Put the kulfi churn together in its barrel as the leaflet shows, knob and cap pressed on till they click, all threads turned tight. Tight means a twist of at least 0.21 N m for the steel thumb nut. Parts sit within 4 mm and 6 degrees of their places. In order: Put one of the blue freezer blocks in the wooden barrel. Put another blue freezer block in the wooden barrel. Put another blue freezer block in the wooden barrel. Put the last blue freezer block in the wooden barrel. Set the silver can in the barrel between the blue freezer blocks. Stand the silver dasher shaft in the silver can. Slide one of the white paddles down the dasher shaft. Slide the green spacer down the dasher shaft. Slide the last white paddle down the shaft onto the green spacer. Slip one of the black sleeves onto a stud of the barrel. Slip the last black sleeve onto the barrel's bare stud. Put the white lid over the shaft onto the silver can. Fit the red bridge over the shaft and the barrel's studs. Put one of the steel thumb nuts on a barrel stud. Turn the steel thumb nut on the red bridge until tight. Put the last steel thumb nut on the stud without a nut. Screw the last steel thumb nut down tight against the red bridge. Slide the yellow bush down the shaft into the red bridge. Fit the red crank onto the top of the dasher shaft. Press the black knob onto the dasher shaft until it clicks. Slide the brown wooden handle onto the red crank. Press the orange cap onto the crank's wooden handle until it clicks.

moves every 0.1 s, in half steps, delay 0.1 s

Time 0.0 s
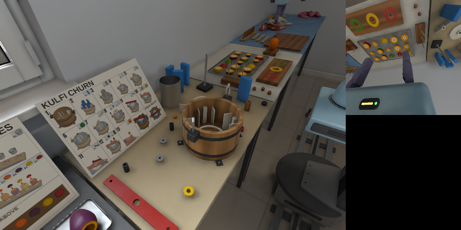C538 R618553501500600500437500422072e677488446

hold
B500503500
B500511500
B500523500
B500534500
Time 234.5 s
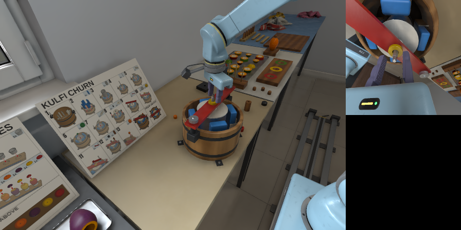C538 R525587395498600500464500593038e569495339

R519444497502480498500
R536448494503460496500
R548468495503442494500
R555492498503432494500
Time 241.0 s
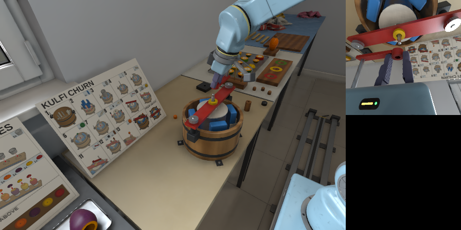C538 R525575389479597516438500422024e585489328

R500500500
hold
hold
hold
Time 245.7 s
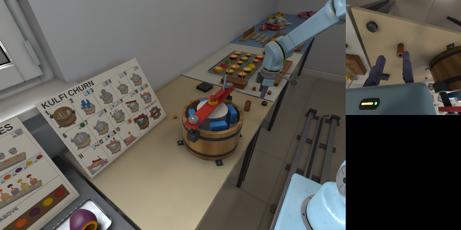C538 R591616431496600501477500403041e611511369

R555542553499488494500
R541532542499492494500
R525520527501496496500
R510508512
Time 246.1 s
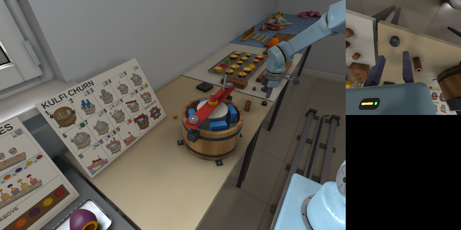C538 R602624441500600500484500401041e616522378

hold
R500500500
hold
hold
R500522500
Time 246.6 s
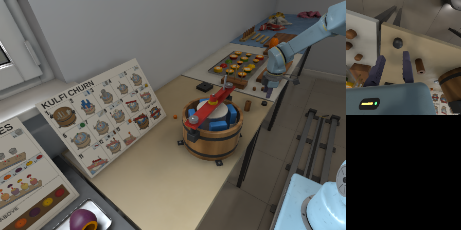C538 R603625442500600500485500401041e616523379

R500542500
R500552500
R500546498
R502536502
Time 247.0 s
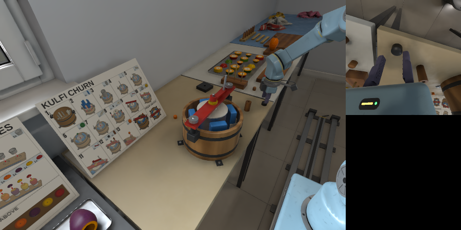C538 R603634442500600500485500401041e616527382

R501522504
R501510504
hold
hold
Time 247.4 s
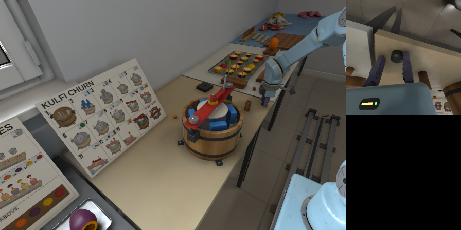C538 R603638442500600500485500401041e617531384

R498500500500500500460
hold
R500500500
hold
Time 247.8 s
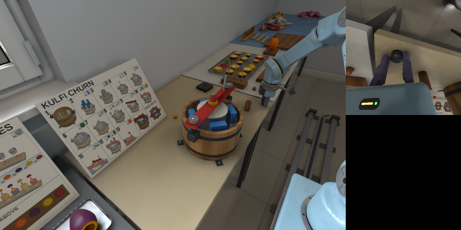C538 R603638442500600500485500401026e616531384

hold
hold
hold
hold
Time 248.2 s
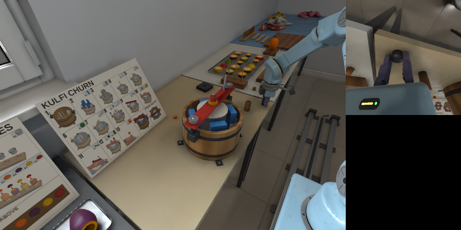C538 R603638442500600500485500401025e617531384

R493480495
R482458486
R461442470
R443438457
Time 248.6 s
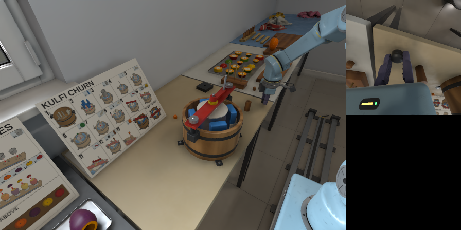C538 R600632440500600501485501401025e615527382

R435436447
R434434441
R434436439
R434436439
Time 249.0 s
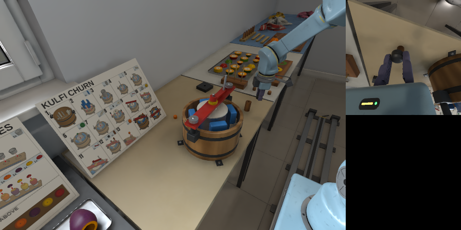C538 R586618428500600501485501401025e608514372

R434438439
R434438439e474456442
R434438439
R436438439
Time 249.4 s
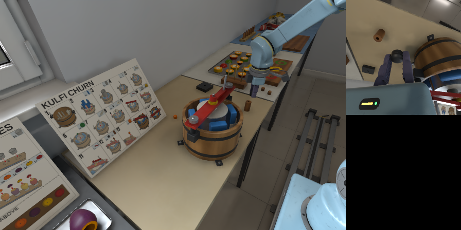C538 R572604415500600501485501401025e601503359

R432438438
R430440440
R427442444
R422444447
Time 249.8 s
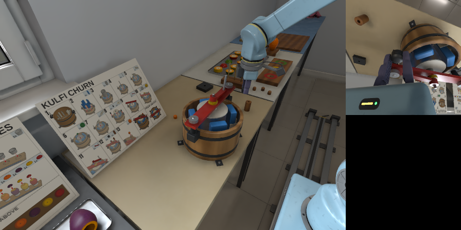C538 R557590402500600501485501401025e594495345

R418448450
R413454453
R413462463
R418470472
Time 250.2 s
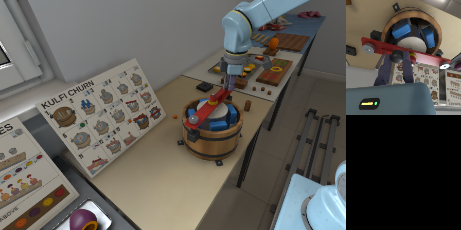C538 R538580391500600501485501401025e588491337

R434480482
R457490490
R480496498
hold
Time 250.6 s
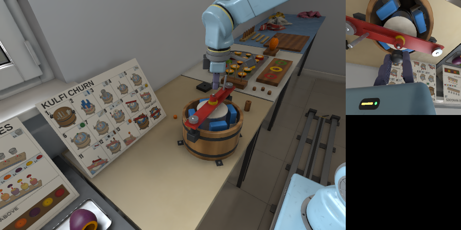C538 R526576388500600500485500401025e583492338

R500500500
hold
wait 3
R502512500
R502524500
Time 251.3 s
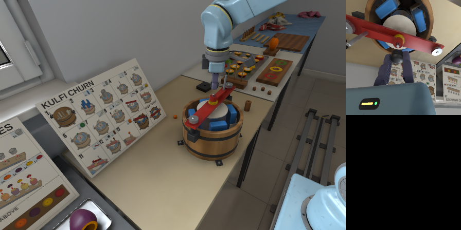C538 R526576388500600500485500401025e582492338

R502528500
R500522500
R500516500e502504513
R500514500e502504511
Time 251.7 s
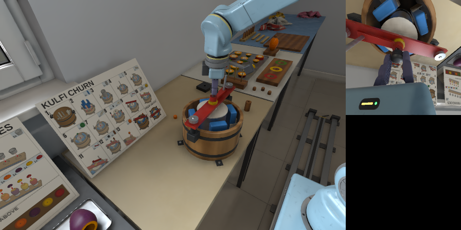C538 R526581388500600500485500401025e582493340

R502512500e500502508
R500510500
R500508500
R500508500
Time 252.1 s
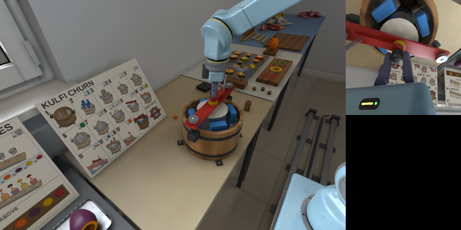C538 R526584388500600500485500401025e582494342

hold
hold
hold
R500506500
R500512500
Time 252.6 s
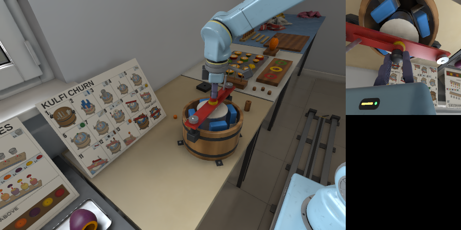C538 R526585388500600500485500401025e582494343

R500514500
R500518500
hold
hold
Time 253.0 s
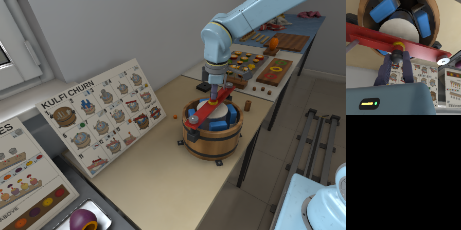C538 R526585388499600501485501401025e582494343

R502510500
R502502500
R500496500
R500490500500500498500
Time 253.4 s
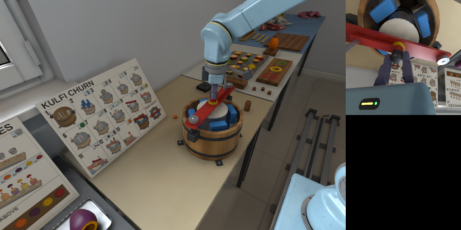C538 R526585388499600500485500401025e582494343

R500490500
hold
hold
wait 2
R500504500
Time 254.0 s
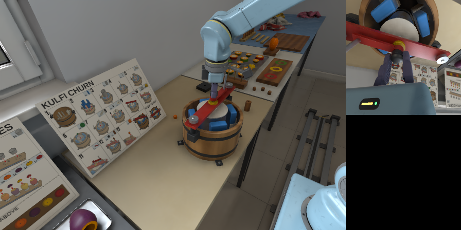C538 R526584388500600501485501401025e582494343

R500508500500500500510
R500506500500500500508
R502502500
hold
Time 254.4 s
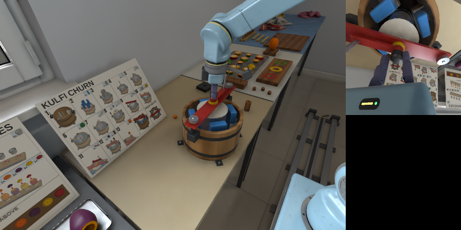C538 R526585388500600500485500401033e582494343

hold
hold
R500482498
R501464496
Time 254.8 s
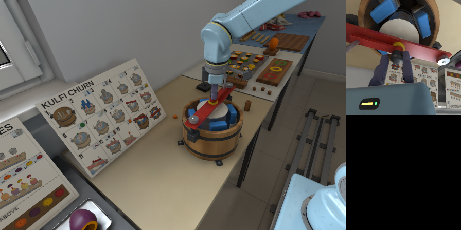C538 R526585388500600500485500401033e582494343

R511458496
R526468501500500500508
R554492504
R578518506
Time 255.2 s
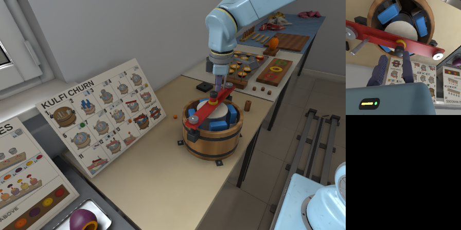C538 R530577388500600501485501401040e584492338

R591534515
R591542527
R582548542
R573552554
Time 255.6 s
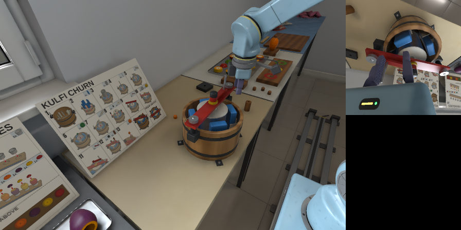C538 R549585392500600501485501401041e589490335

R564556563e531528565
R558556570
R551556575500500500500
R546558578
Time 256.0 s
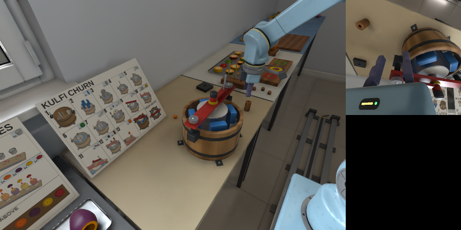C538 R563597406500600500485500401041e595496348

R545558578
R545558578
R543554575
R538550568
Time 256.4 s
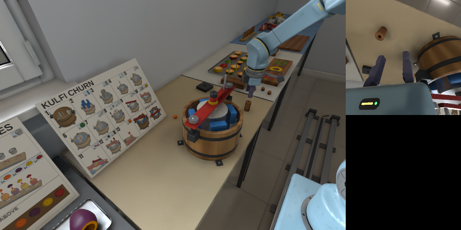C538 R573610423500600500485500401041e600506364

R527536550500500500500
R519522530
R510508514
hold
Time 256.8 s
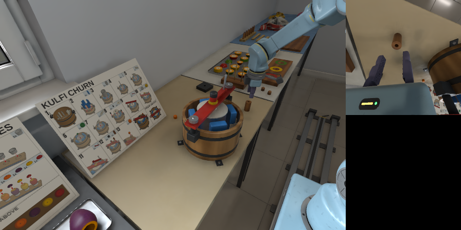C538 R579617432500600500485500401041e603514373

hold
R498500500
hold
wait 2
R498524500
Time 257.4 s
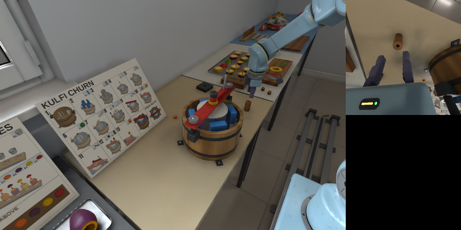C538 R579617433500600500485500401041e603515374

R498548500
R498560500
R500554500
R500540502
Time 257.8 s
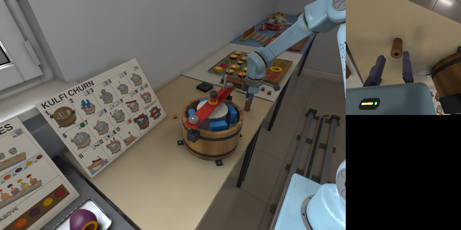C538 R578627432500600500485500401041e602519378

R501524504
R501512504
R500504502
hold
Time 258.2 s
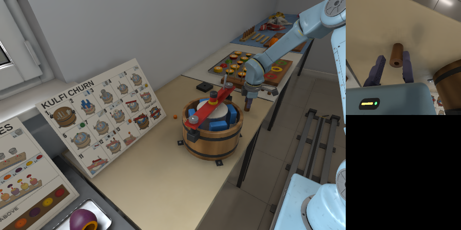C538 R578632433500600500485500401041e602522381

R500500500500500500460
R500500500
hold
hold
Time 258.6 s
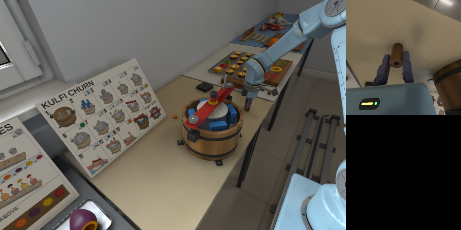C538 R578632433500600500485500401024e602523381

hold
hold
hold
hold
R496478497
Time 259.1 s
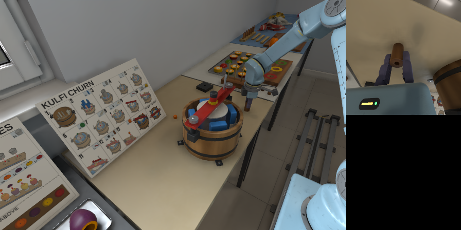C538 R578632433500600500485500401023e602522381

R491456494
R479432484
R466418473e494452456
R461408468498500502500e493450450
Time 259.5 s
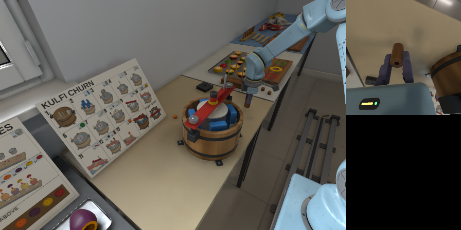C538 R576623432500600500485500401023e601517376

R462408466e488452447
R460408466498500502500
R460406466498498502500
R460408466496500501500
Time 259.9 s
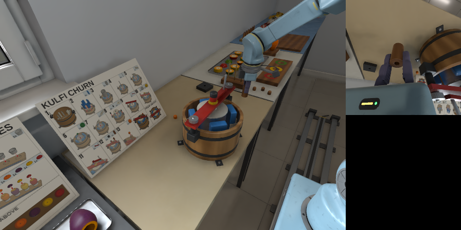C538 R567603424499600499485499401023e599506364

R458410466496500501500
R454412465
R452412465
R448418464498500502500
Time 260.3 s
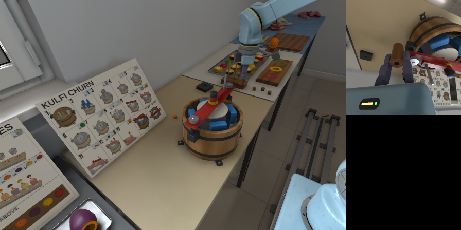C538 R558583417498600498485497401023e595498352

R442424463
R438434462498500502500
R440446464
R452462475
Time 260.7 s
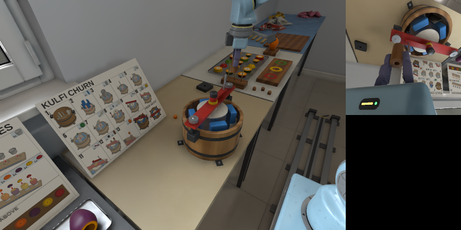C538 R546566408497600497485496401023e590494344

R468480484
R485492493
hold
hold
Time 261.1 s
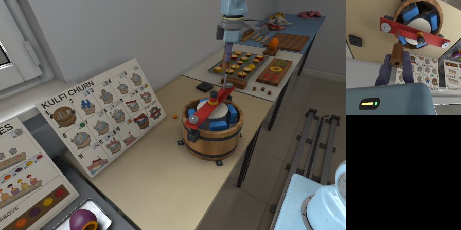C538 R538560404497600496485496401023e587493342

hold
R500500500
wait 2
R504514503498500500500
R507526503
R507528503
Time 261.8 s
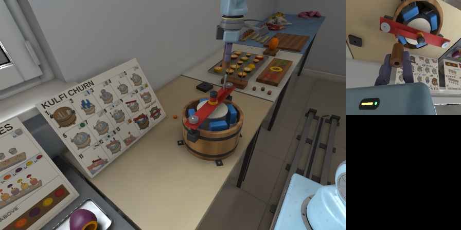C538 R538561404497600496485495401023e587493343

R506522501
R504518501
R502518500
R500520500e506504511
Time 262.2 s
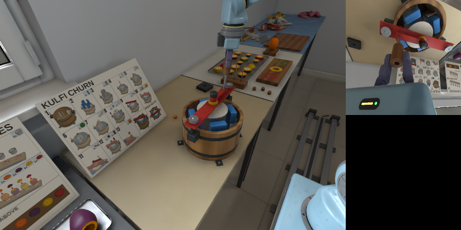C538 R539566405497600495485495401023e588494344

R498522500
R500532498
R498540498
R498540500
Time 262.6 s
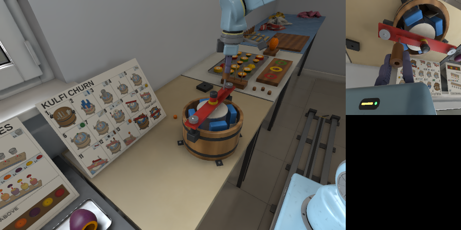C538 R539572405497600495485495401023e588495346

R498536500
R498528498
R498520498
R500516500
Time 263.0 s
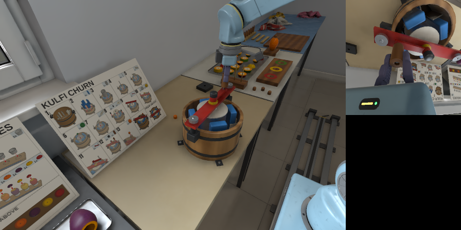C538 R539580405497600495485495401023e588496349

R500514500
hold
hold
hold
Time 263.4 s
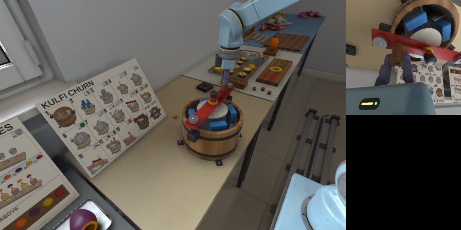C538 R539583404497600495485495401023e588497350

R500500500500502500510
R500500500500500500508
hold
hold
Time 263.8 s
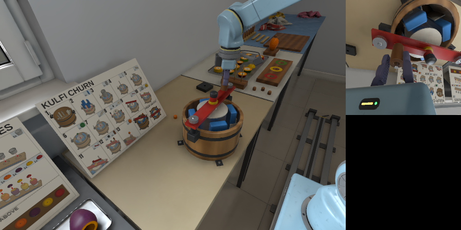C538 R539583404497600495485495401032e588497350

hold
hold
R500482498
R499462496
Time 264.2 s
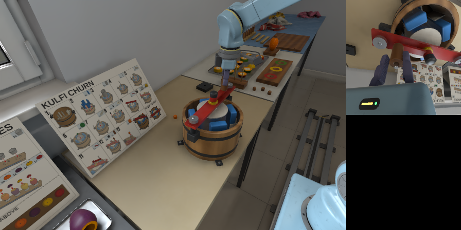C538 R539583404497600495485495401032e588497350

R499450496
R496450501
R486464512
R470488521500496500500
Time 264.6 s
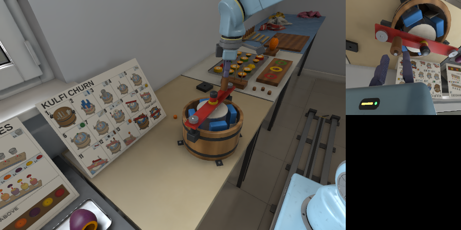C538 R538573404497600495485495401032e588495346

R453524534500488500500
R439552542500482500500
R435570545502480498500
R435574543502478498500
